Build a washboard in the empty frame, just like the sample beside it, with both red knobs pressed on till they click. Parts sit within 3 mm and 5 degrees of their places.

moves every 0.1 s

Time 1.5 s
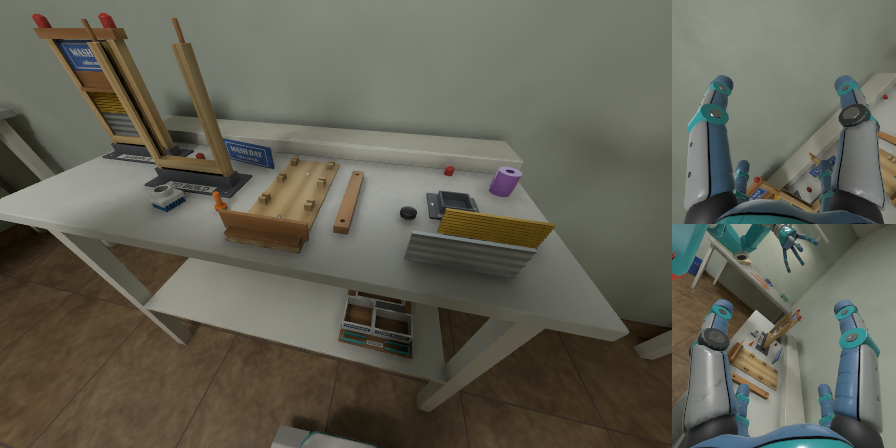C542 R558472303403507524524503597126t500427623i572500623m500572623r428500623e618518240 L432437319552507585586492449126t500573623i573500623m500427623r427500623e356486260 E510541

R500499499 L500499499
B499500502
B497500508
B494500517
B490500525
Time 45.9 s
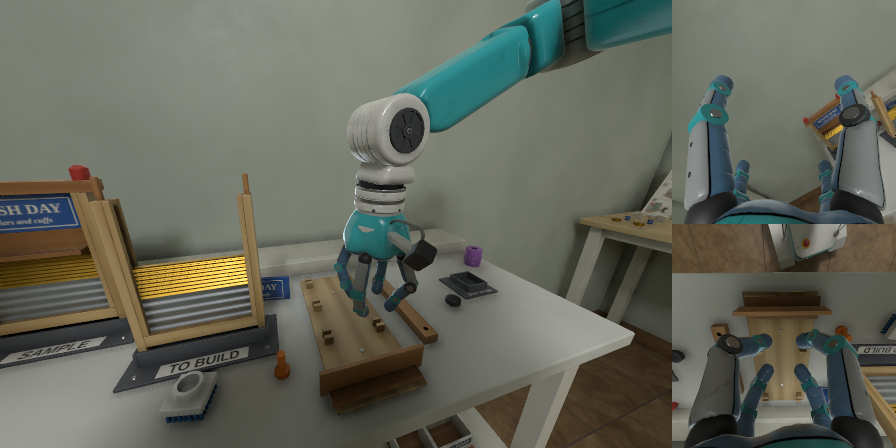C518 R511551318499600502412498547039t500474623i526500623m500526623r474500623e573460334 L388446246478507597597492523126t500573623i573500623m500427623r427500623e374496151 E466517

R504528499
R502518499499500499500
R501511499
R500505500
hold
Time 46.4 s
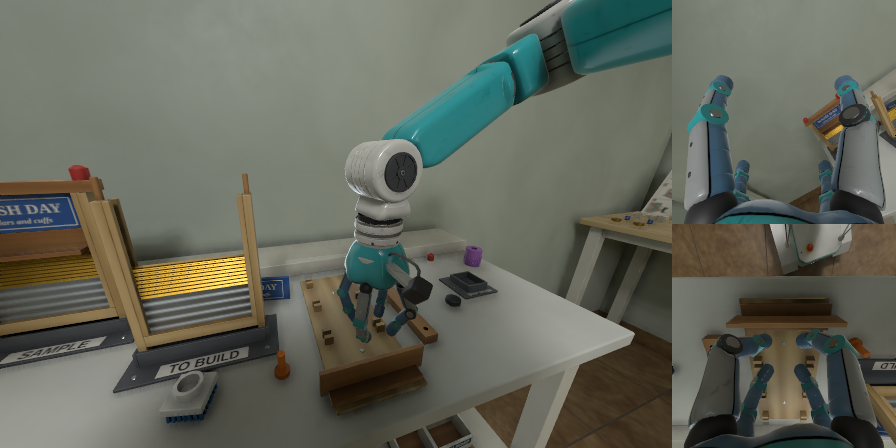C518 R512559317500600500412500547039t500474623i526500623m500526623r474500623e570466336 L388446246478507597597492523126t500573623i573500623m500427623r427500623e374495151 E466517

hold
R501506491
R502515484
R502522487
R501525494
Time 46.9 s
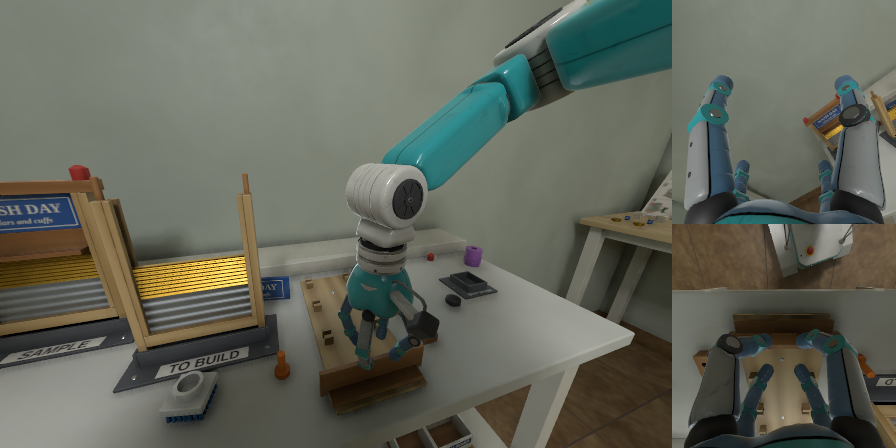C518 R512567313500600500412500547039t500474623i526500623m500526623r474500623e568471337 L388446246478507597597492523126t500573623i573500623m500427623r427500623e374496151 E466517

R501522498e492515501
R501515499e495508501
R500507499
hold
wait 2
Rt500504500i496500500m500495500r505500500
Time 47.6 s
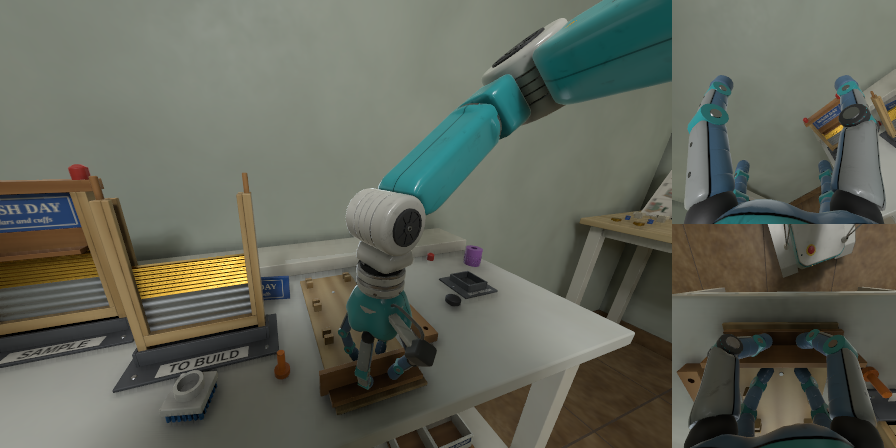C518 R512572312500600500412500547039t500474623i526500623m500526623r474500623e565476337 L388446246478507597597492523126t500573623i573500623m500427623r427500623e374495151 E466517

R500499500
Rt500504500i496500500m500495500r505500500
Rt500504500i496500500m500495500r505500500
Rt500504500i496500500m500495500r505500500
Rt500504500i496500500m500495500r505500500
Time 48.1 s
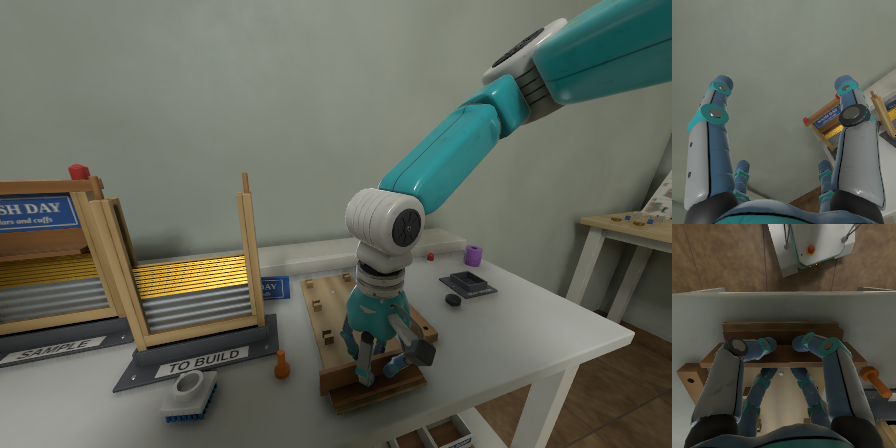C518 R512573312500600500412500547026t500480623i521500623m500519623r481500623e565476337 L388446246478507597597492523126t500573623i573500623m500427623r427500623e374495151 E466517

Rt500504500i496500500m500495500r505500500
Rt500504500i495500500m500495500r505500500
Rt500504500i495500500m500494500r505500500
Rt500504500i495500500m500494500r505500500
Rt500504500i495500500m500494500r506500500
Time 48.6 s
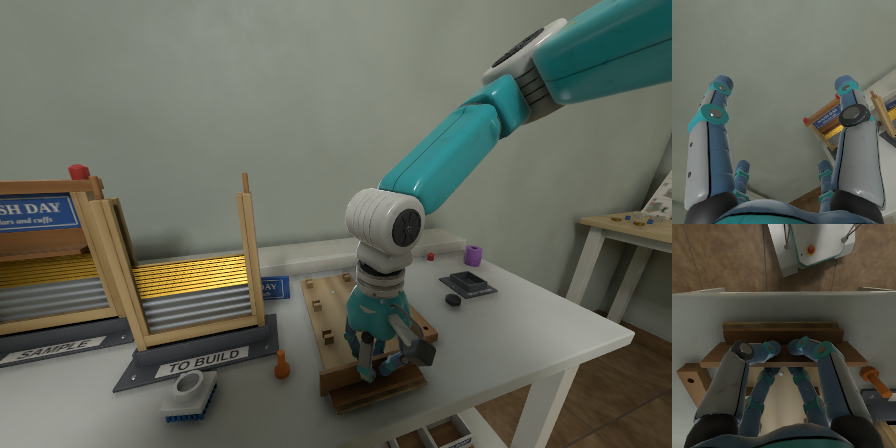C518 R512573312500600500412500547013t500486623i515500623m500512624r487500624e565476337 L388446246478507597597492523126t500573623i573500623m500427623r427500623e374495151 E466517

Rt500499500i495500500m500499499r502500499
Rt500505497i491500495m500490494r509500495
R501497500t500512493i483500489m500481488r518500488
R501489500t500517490i477500484m500476483r523500484
R499478499m500477485
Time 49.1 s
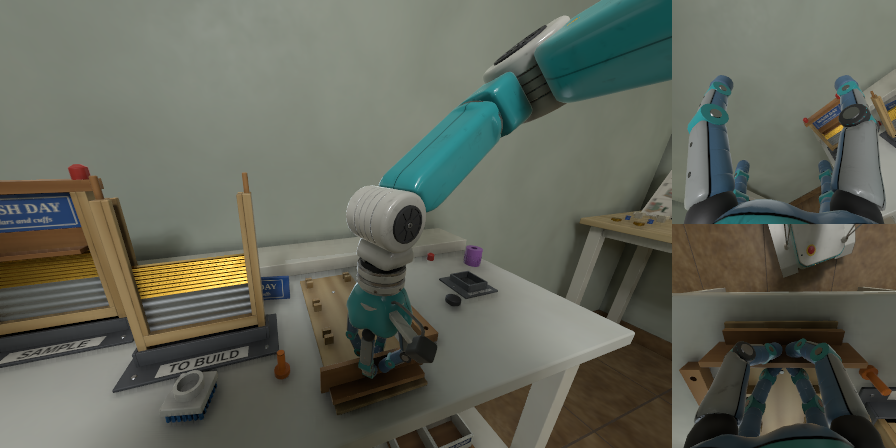C518 R512571312500600500412500547008t500488622i512500622m500509622r491500622e566474337 L388446246478507597597492523126t500573623i573500623m500427623r427500623e374495151 E466517

R496465500500500501500i479500486r521500486
R491454501501500502500
R485450502504500504500
R480450503508500508500e503470495
R477452504511500511500e503472495
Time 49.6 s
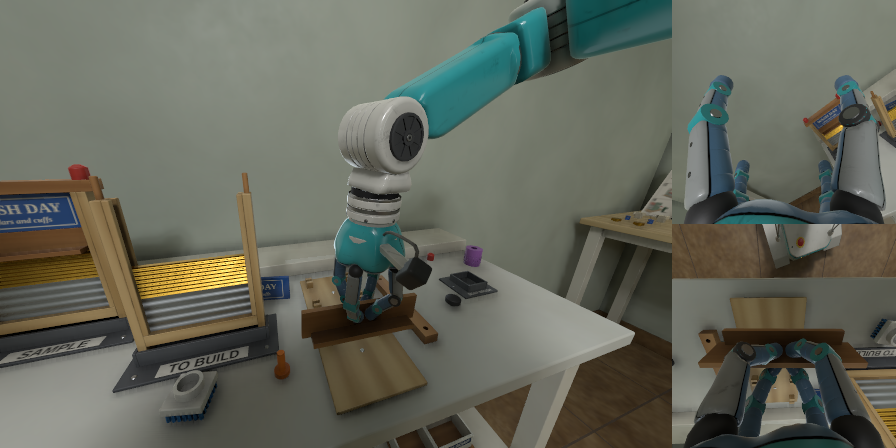C518 R506547314493600507412490547008t500488622i512500622m500509623r491500622e569460335 L388446246478507597597492523126t500573623i573500623m500427623r427500623e374495151 E466517

R475454505512499513500e501477494
R472455506511500513500e499481495
R470455506508500512500e496480494
R467456506505500509500
R465457507502500506500
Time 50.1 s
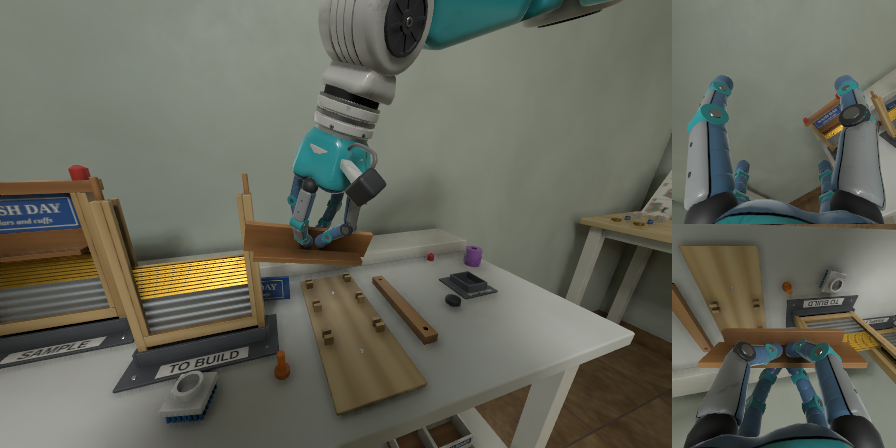C518 R489523318471593523417464543008t500488622i512500622m500509623r491500622e567448332 L388446246478507597597492523126t500573623i573500623m500427623r427500623e374496151 E466517

R464458508501499504500
R463459508500499503500
R462460509498500499500
R461462510495500495500
R460466510492500491500
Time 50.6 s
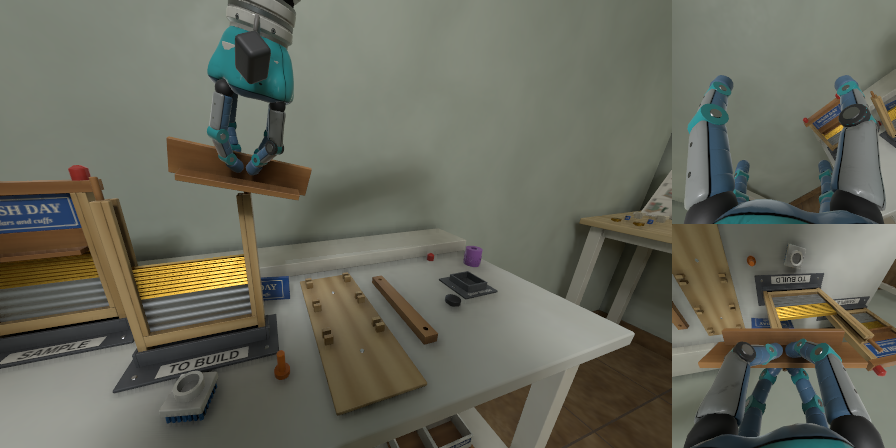C518 R468501323471594520417465543008t500488622i512500622m500509623r491500622e553441329 L388446246478507597597492523126t500573623i573500623m500427623r427500623e374495151 E466517

R460469509491500487500
R462475508491500487500
R465482508492500488500
R469491508493500490500
R473503507495500492500
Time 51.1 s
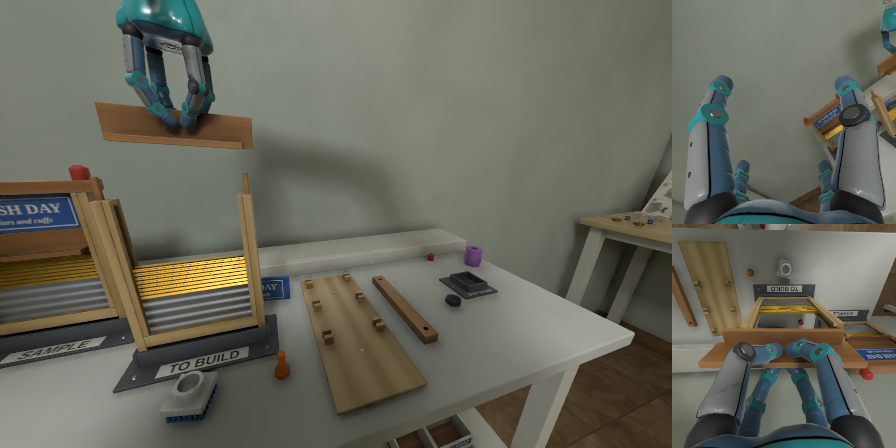C518 R449491327495600503412494546008t500488622i512500622m500509623r491500622e524442320 L388446246478507597597492523126t500573623i573500623m500427623r427500623e374495151 E466517

R480511506497501495500
R490512503499501498500
R498508501
hold
hold
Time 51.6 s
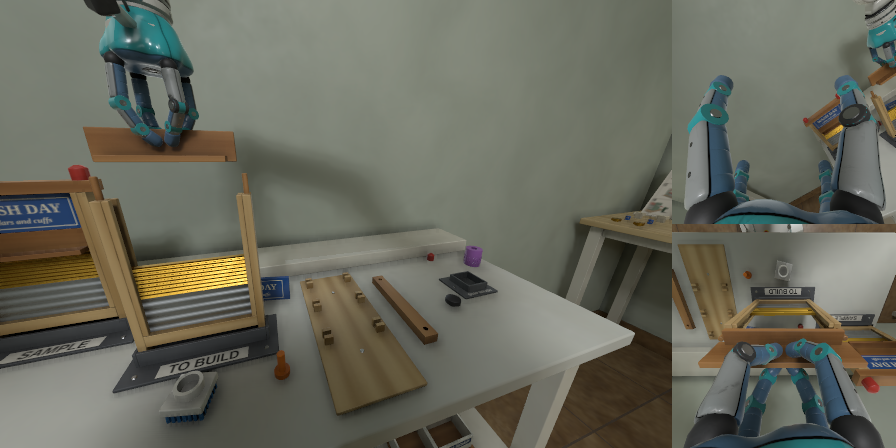C518 R443496328500600500412500547008t500488622i512500622m500509623r491500622e515448317 L388446246478507597597492523126t500573623i573500623m500427623r427500623e374495151 E466517

Rr520499487
hold
R502498500e500497500
R503498501e501496500 L501499498 B500500503
R503498501500501500500 L500499496 B500500506
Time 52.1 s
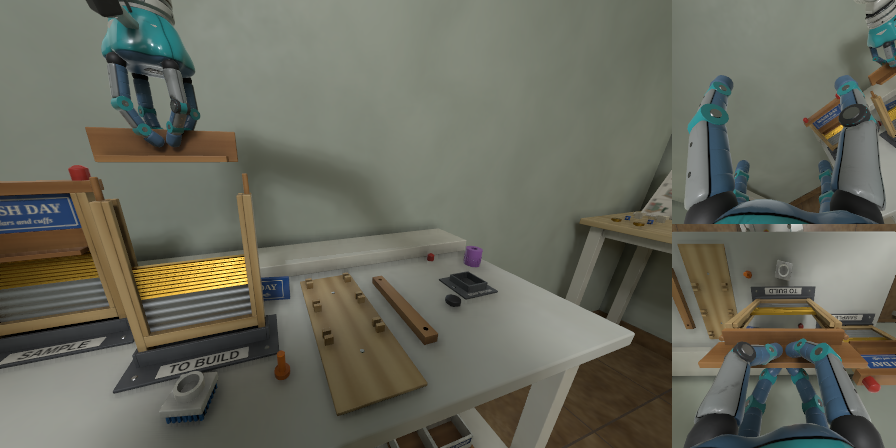C518 R444496329500600500412499547007t500488622i512500622m500509623r491500622e516447317 L388446245478507597597492523126t500573623i573500623m500427623r427500623e374496151 E466517

R503498501 L499499494500499500500 B500500511
R504498501500501500500i478499485r520499487 L499498492500498500500 B500500515
R506498501500501500500 L500498491500498500500 B499501518
R509499503500502500500 L499499492 B499501519
R512499505500503500500 L499499493500499500500 B500502521
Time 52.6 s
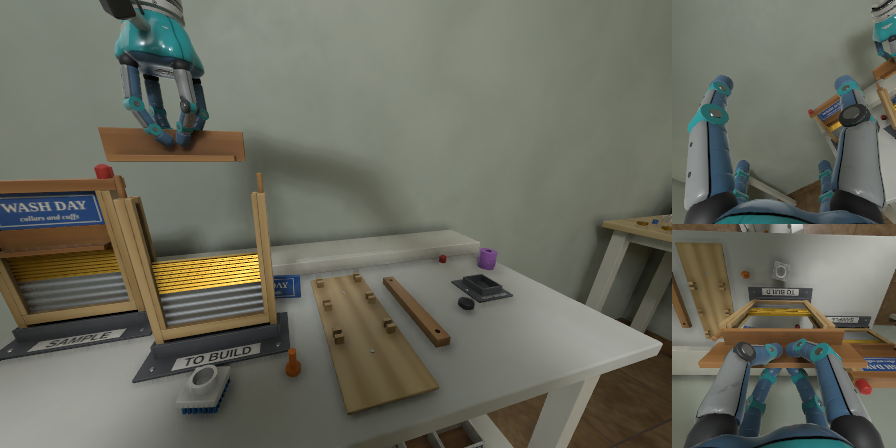C518 R447496330500600500413500549007t500488622i512500622m500509623r491500622e518446319 L387446242476507597597492525126t500573623i573500623m500427623r427500623e375497150 E466517

R513499506500503500500 L498499495 B500503522
R514499507500504500500 L498499496500499500500 B499504522
R515498507500504500500 L499498496 B499505522
R517497506500504500500 L500498496 B499505523
R516498506500504500500 L499499497 B499506522
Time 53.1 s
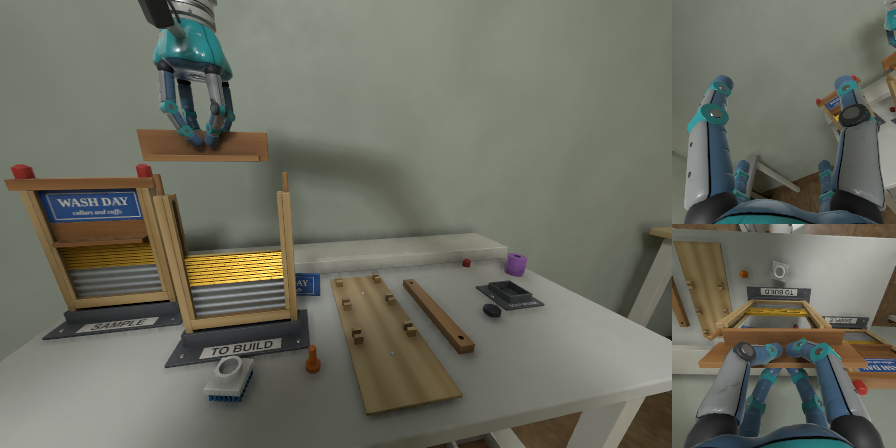C518 R454496334500600500417500555007t500488622i512500622m500509623r491500622e526445323 L386446240474507596596492526126t500573623i573500623m500427623r427500623e376499149 E466517

R515499506500504500500 L499499498 B499507523
R515499505500504500500 L499498498 B500508521
R515498504500504500500e513495504 L499498499 B501509519
R514498504500503500500 L500499501 B501510516
R513498503500503500500 L501499503500501500500 B502510514
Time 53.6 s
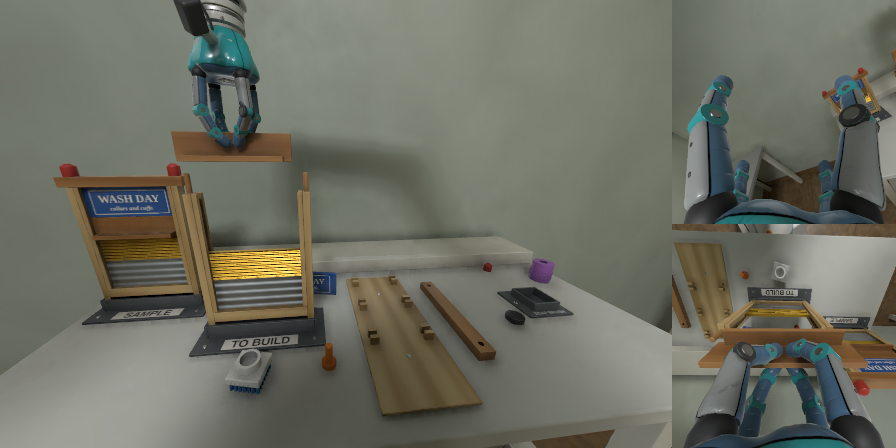C518 R462496337500600500421500561007t500488622i512500622m500509623r491500622e534444326 L385447240474507596596492526126t500573623i573500623m500427623r427500623e376499149 E466517

R511498502i478499485r520499487 L501498502 B502511511
R508498502500502500500i478499485r520499487 L500498504500501500500 B502511505
R508499501500502500500i478499485r520499488 L501499506500502500500
R507499501500502500500i478499485r520499488 L502499505
R506498500i478499485r520499487 L502498503500501500500
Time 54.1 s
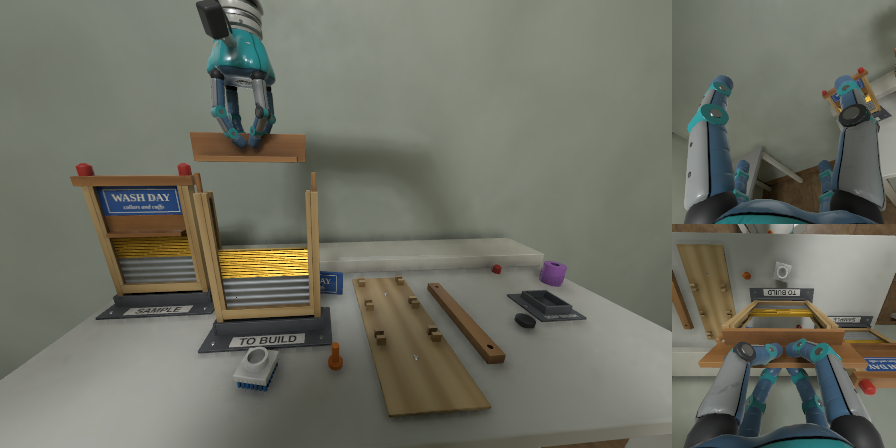C518 R467496339499600500424500565008t500488622i512500622m500509623r491500622e539443327 L386447243477507597597492523126t500573623i573500623m500427623r427500623e375498150 E466517

R504498500500501500500i478499485r520499487 L501498502
Ri478499485r520499487 L500499501
Ri478499485r520499487
R501498499i478499485m501478485r520499487
Ri478499485m501478485r520499487
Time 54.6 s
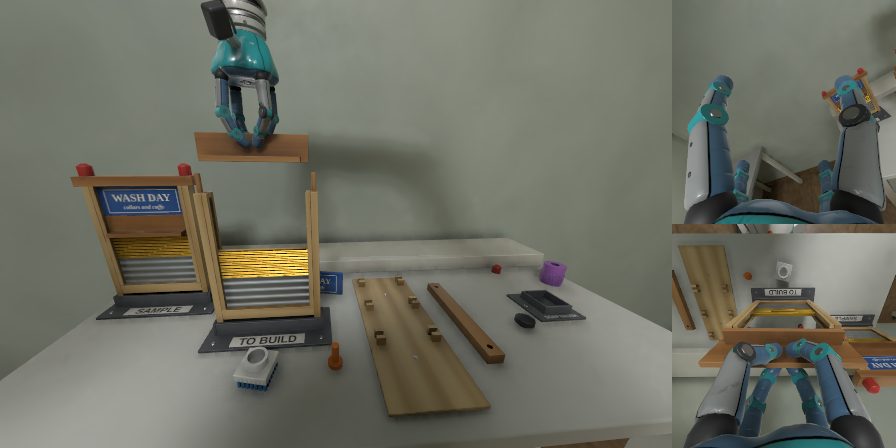C518 R468496339500600500424500565008t500488622i512500622m500509623r491500622e540443327 L386446244477507597597492523126t500573623i573500623m500427623r427500623e375498150 E466517

Ri478499485m501478485r520499487
Ri478499485m501478485r520499487 L501499500
R500501500i478499485m501478485r520499487 L501499499 B500500500
R499507501500500499500i478499485m501478485r520498487
R499514501500499498500i478499485m501478485r520498487 L501498498
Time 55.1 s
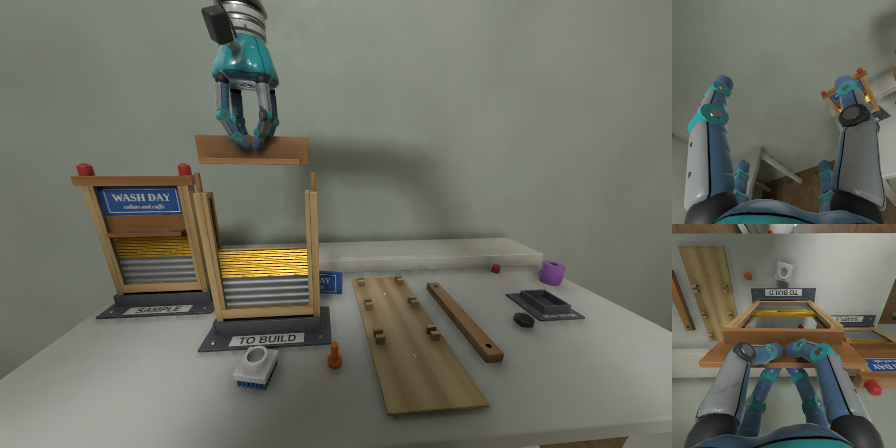C518 R467498339500600500424500565008t500488622i512500622m500509623r491500622e539444328 L386446244477507597597492523126t500573623i573500623m500427623r427500623e375498151 E466517

R499520502i478499485m501478485r520498487
R499522502500500499500i478498485m501478485r520498487
R501516500i478498485m501478485r520498487
R501511498i478498485m501478486r520498488
R501509499i478498485m501478486r520498488
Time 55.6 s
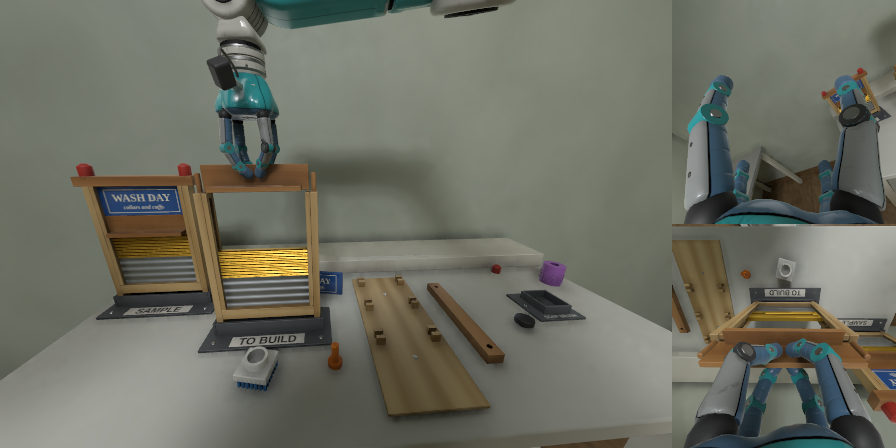C518 R467508340502600500424501565008t500488622i512500622m500509623r491500622e538449329 L386446244477507597597492523126t500573623i573500623m500427623r427500623e375498151 E466517

R500512500i478498485m501478486r520498488
R500520500i478498485m501478485r520498487
R501529499i478498485m501478485r520498487e498511503
R501535499i478498485m501478485r520498487
R500536499i478498485m501478485r520498487
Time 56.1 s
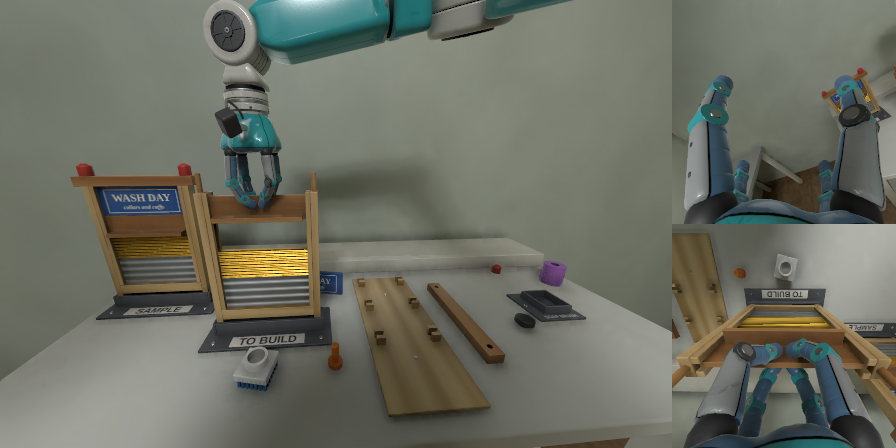C518 R467522340502600500424501565008t500488622i512500622m500509623r491500623e537455331 L386446244477507597597492523126t500573623i573500623m500427623r427500623e375498151 E466517

R500529500i478498485m501478485r520498487
R501520500i478498485m501478486r520498487
R501512499i478498485m501478486r520498487
R500507499i478498485m501478486r520498487
R500503499i478498485m501478485r520498487
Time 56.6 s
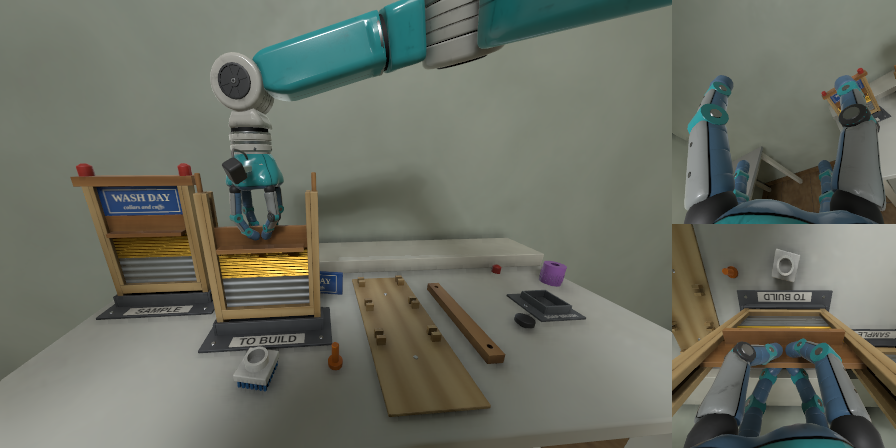C518 R467532340502600500424501565007t500488622i512500622m500509623r491500623e536461332 L386446244477507597597492523126t500573623i573500623m500427623r427500623e375497150 E466517

Ri478498485m501478485r520498487
Ri478498485m501478485r520498487
Ri478498485m501478485r520498487
Rt500510494i485499491m501485491r513499492
R501498500t500502499i496500498m500496498r503500498
R501497500t500499500i501500500m500501500r499500500
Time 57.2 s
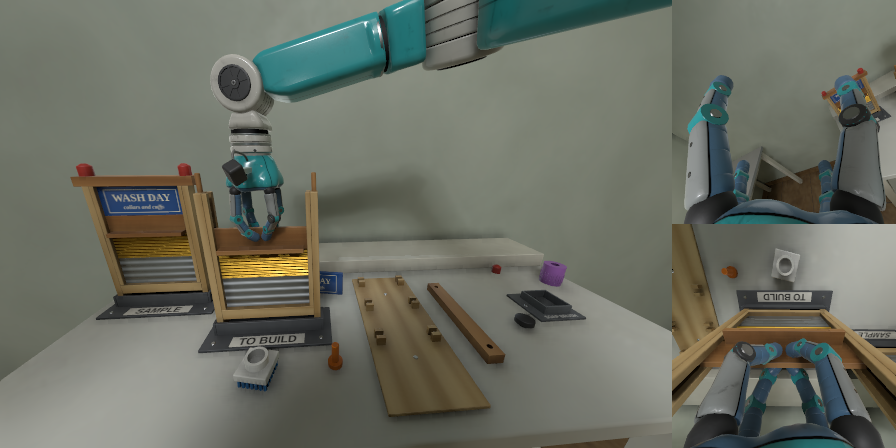C518 R467533340502600500424501565009t500488622i512500622m500510623r490500623e536461332 L386446244477507597597492523126t500573623i573500623m500427623r427500623e375498150 E466517

R500496500t500498500i502500500m500502500r498500500
R500493499500499500500t500497500i503500500m500503500r497500500
R500488499501496501500t500495500i505500500m500507500r493500500
R501481499502493502500t500486500i513500500m500516499r484500500
R501475499503489503500t500489500i510500500r487500500e508485499
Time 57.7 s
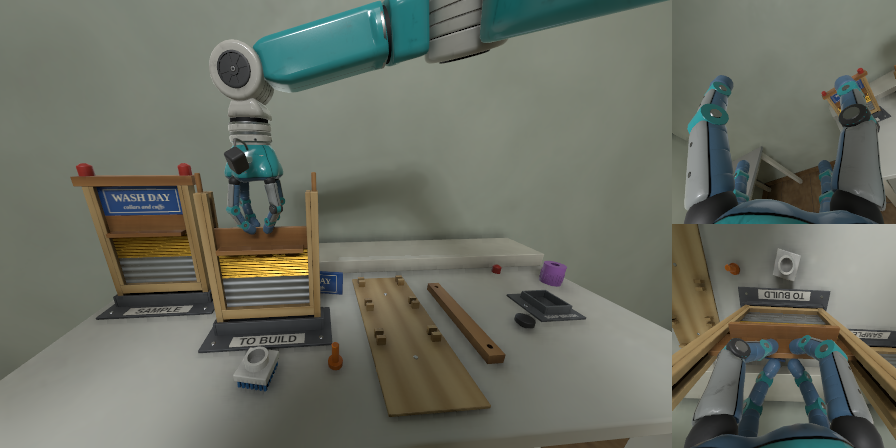C518 R467528340500600501420499560025t500480623i519500623m500518623r482500623e538459332 L386446244477507597597492523126t500573623i573500623m500427623r427500623e375497150 E466517

R501471499505486504500t500494500m500509500e511481498
R501471498506484505500r497500500
R501473499507484506500
R501475499508484506500
R501477499509484506500
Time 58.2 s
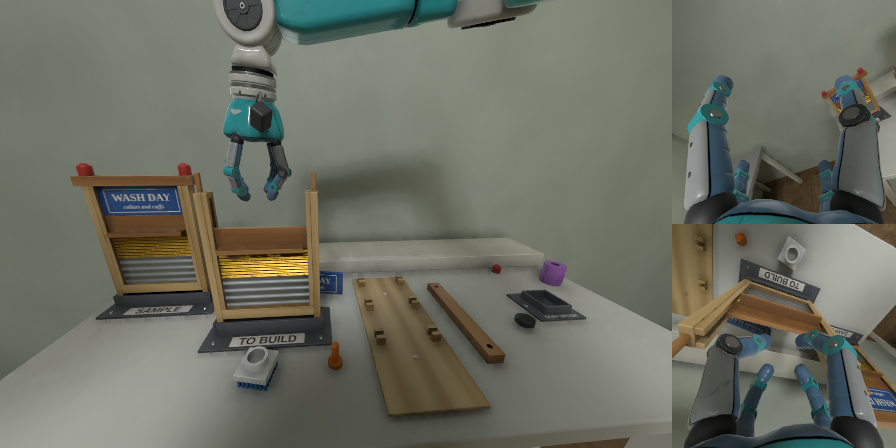C518 R467514340489599512407485533040t500473623i526500623m500526623r474500623e545450331 L386446244478507597597492523126t500573623i573500623m500427623r427500623e375497150 E466517

R500478501509484506500
R500478503509485505500
R500480506510485503500
R501482509510485502500
R502483511510484502500
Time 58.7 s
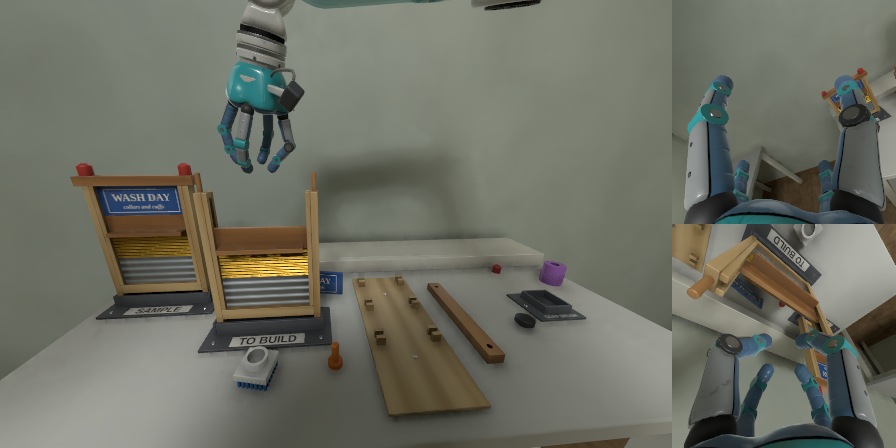C518 R467504343477594523403475504040t500473623i526500623m500526623r474500623e552446331 L386446244478507597597492523126t500573623i573500623m500427623r427500623e375497150 E466517

R503486512510484501500e512494499
R505489514511485499500
R506492516511485498500
R507496517509484497500
R508499517508484495500
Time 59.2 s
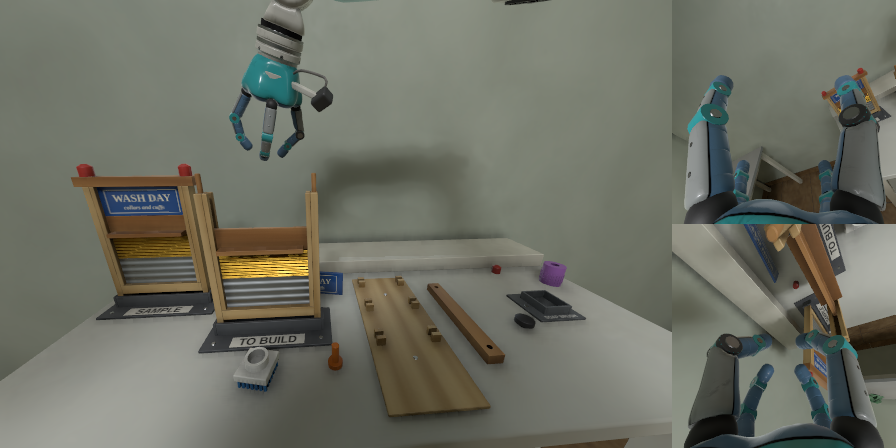C518 R469498352469589533408480467040t500473623i526500623m500526623r474500623e558445331 L386447244478507597597492523126t500573623i573500623m500427623r427500623e375498151 E466517

R509502516508484494500
R508505515508484493500
R509508515507485493500
R509510514507485493500
R508511512507484492500
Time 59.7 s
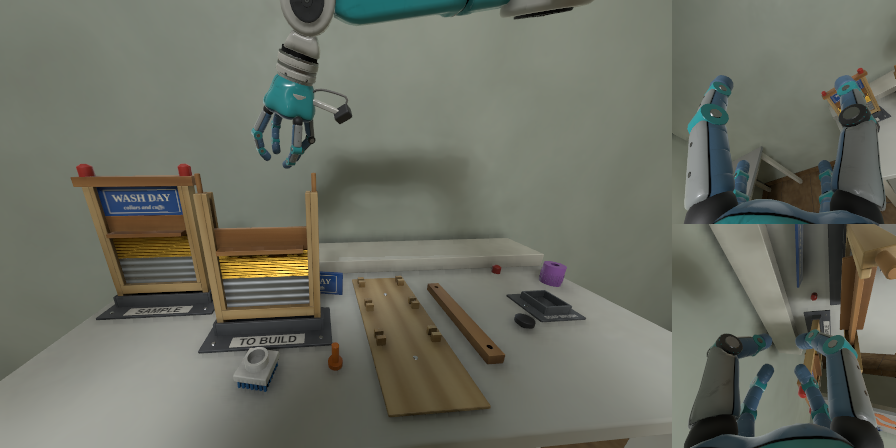C518 R474502361470588536421498439040t500473623i526500623m500526623r474500623e562448332 L386447244478507597597492523126t500573623i573500623m500427623r427500623e375498150 E466517

R507512511506484492500
R507513510506484493500e503504501
R507514509506484493500
R507514507506484493500
R507515507506484492500
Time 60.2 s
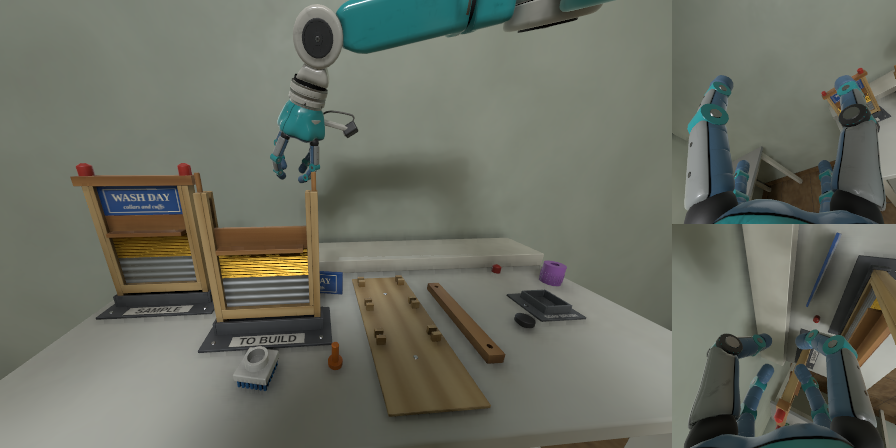C518 R477510366471588537444516419040t500473623i526500623m500526623r474500623e563451333 L386446244477507597597492523126t500573623i573500623m500427623r427500623e375497151 E466517

R506517506506483492500
R505517505505483492500
R505518504503484491500
R504517503502484491500
R503518502501484491500
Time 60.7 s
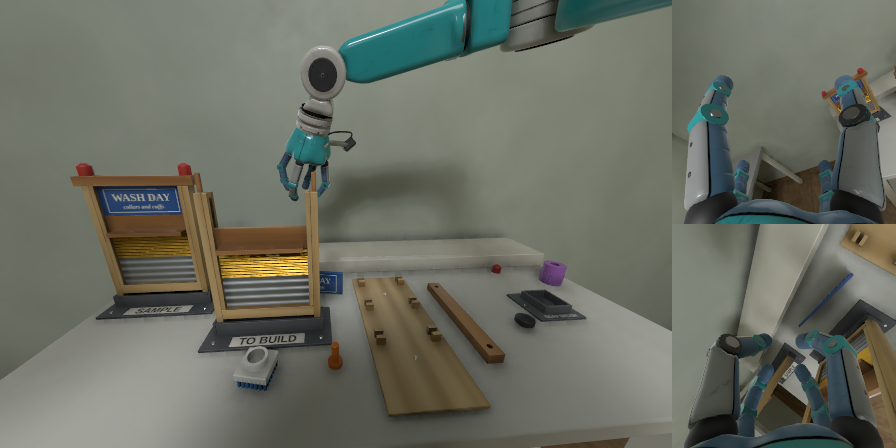C518 R480520369474590535476529407040t500473623i526500623m500526623r474500623e563455334 L386446244477507597597492523126t500573623i573500623m500427623r427500623e375497150 E466517

R503518502499484491500
R503518501498484490500e490507502
R503518500497484490500e488507502
R502518499496484490500e487510502
R502519499496485491500e487512502
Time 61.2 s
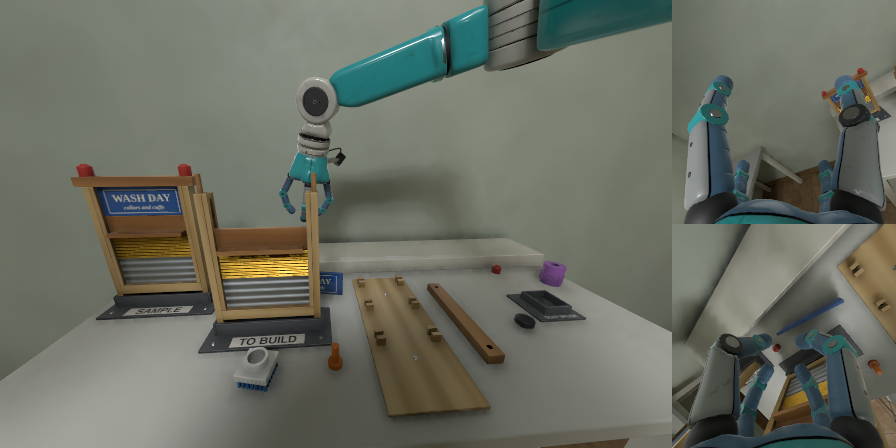C518 R482531370483596524511526404040t500473623i526500623m500526623r474500623e558460336 L386447244477507597597492523126t500573623i573500623m500427623r427500623e375498151 E466517

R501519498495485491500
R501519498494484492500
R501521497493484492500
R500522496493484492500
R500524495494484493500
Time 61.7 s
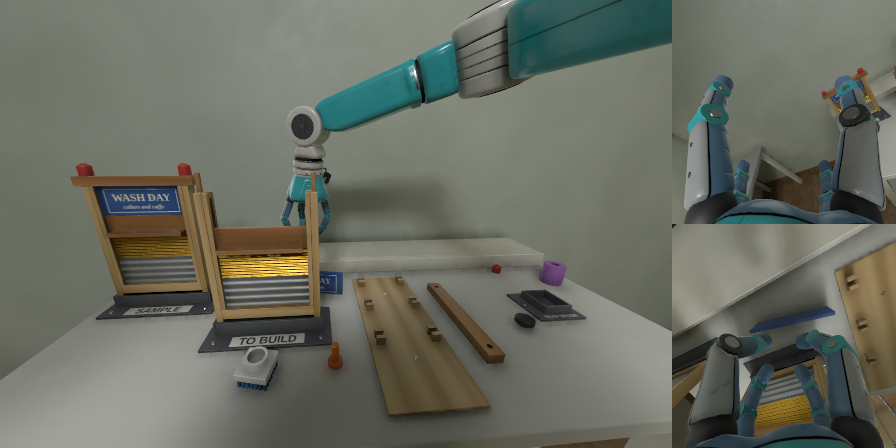C518 R482544368494600508542510410040t500473623i526500623m500526623r474500623e550469336 L386446244477507597597492523126t500573623i573500623m500427623r427500623e375497150 E466517

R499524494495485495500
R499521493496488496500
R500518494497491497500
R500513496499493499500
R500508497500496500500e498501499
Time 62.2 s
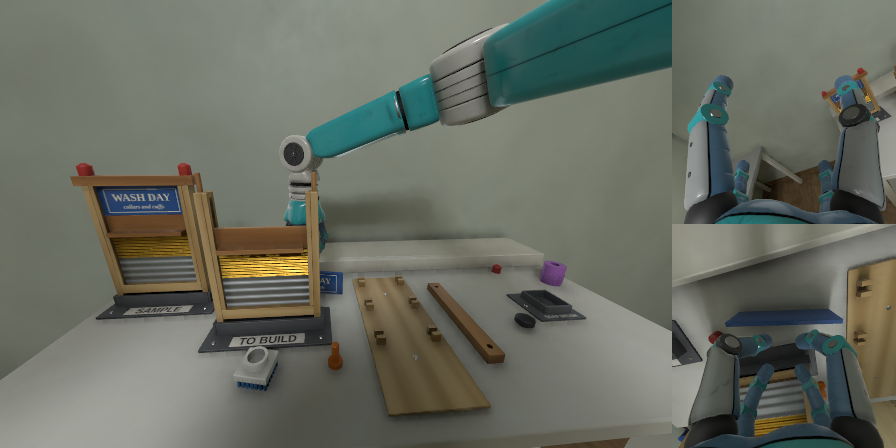C518 R482555365500600500560500420040t500473623i526500623m500526623r474500623e544477335 L386446244477507597597492523126t500573623i573500623m500427623r427500623e375497150 E466517

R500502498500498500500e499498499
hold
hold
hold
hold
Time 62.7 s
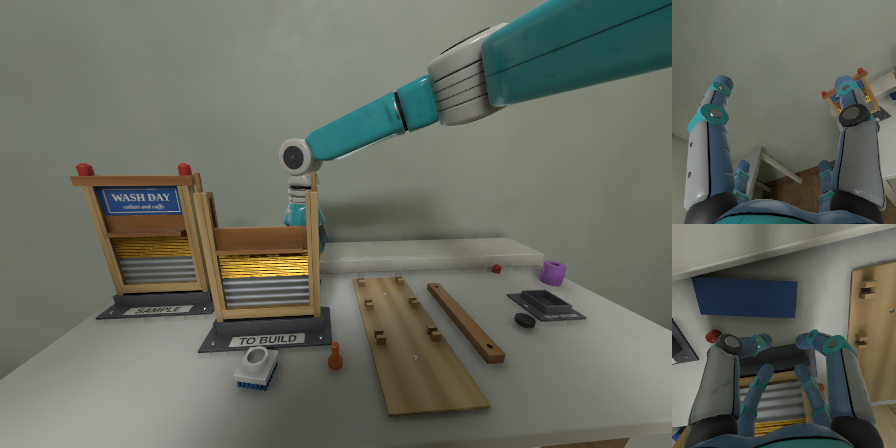C518 R482556364500600500562500422040t500473623i526500623m500526623r474500623e544477335 L386446244477507597597492523126t500573623i573500623m500427623r427500623e375497150 E466517

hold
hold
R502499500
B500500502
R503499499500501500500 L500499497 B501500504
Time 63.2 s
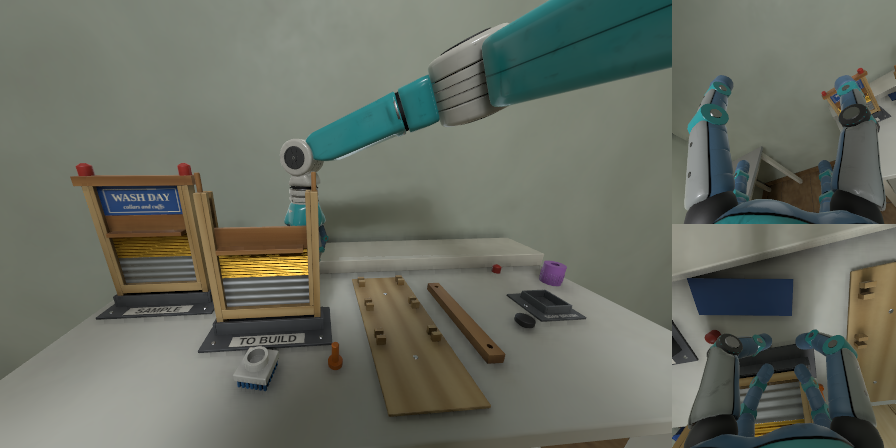C518 R482556364500600500562500421040t500473623i526500623m500526623r474500623e544477335 L386446244477507597597492523126t500573623i573500623m500427623r427500623e375497150 E466517

R504498499 L500499495500499500500 B501500507
R504498499 L500499495 B501500510
R506498498500501500500 L500498493500499500500 B501500512
R508498498 L499498493500499500500 B501501513
R511499499500502500500 L499498495500499500500 B502501515
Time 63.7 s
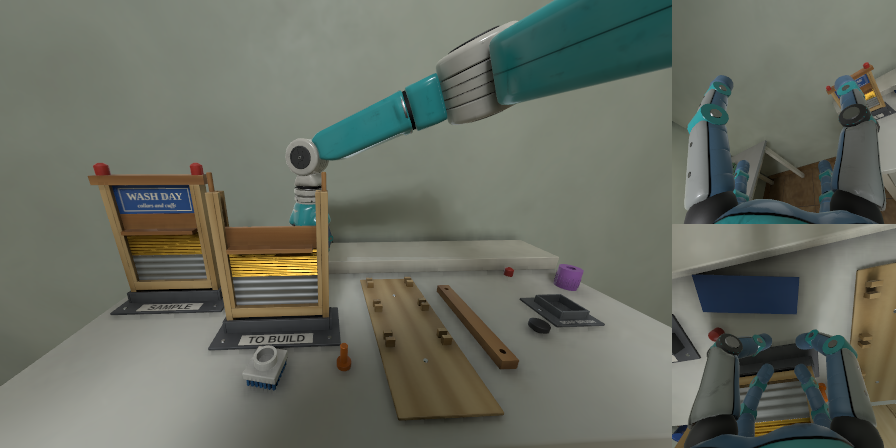C518 R486556364500600500560500420040t500473623i526500623m500526623r474500623e548476336 L385446241476507597597492525126t500573623i573500623m500427623r427500623e375499150 E466517

R514499500500503500500 L500499496 B502502516
R516499499500503500500 L499499496500499500500 B502503517
R518498499500503500500 L499499496 B502503518
R519498498500503500500 L499498496 B502504518
R521499498500504500500 L499499497 B502505519
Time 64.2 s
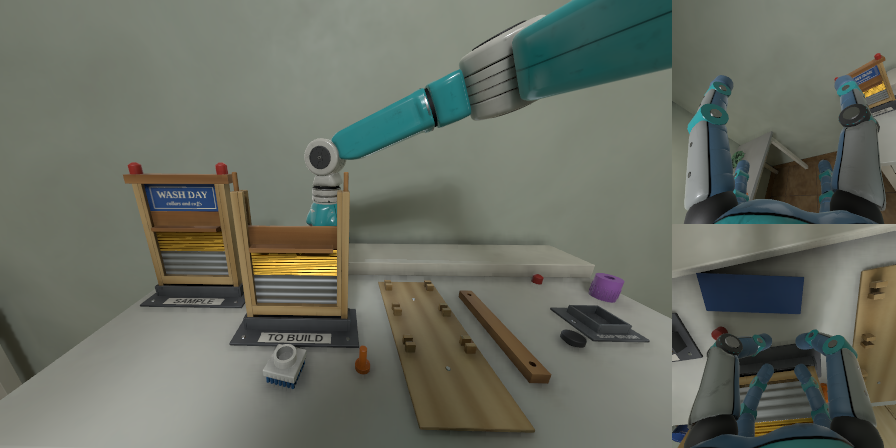C518 R495556364500600500555500417040t500473623i526500623m500526623r474500623e557474336 L384446240475507596596492526126t500573623i573500623m500427623r427500623e375499150 E466517

R523499497500504500500 L499499497 B503506520
R524499497500504500500 L499498496 B503507521
R524499497500505500500 L499498496500499500500 B503507521
R524499497500505500500e521493498 L499499497 B504508522
R524498496500504500500e519493498 L499499497 B504509522
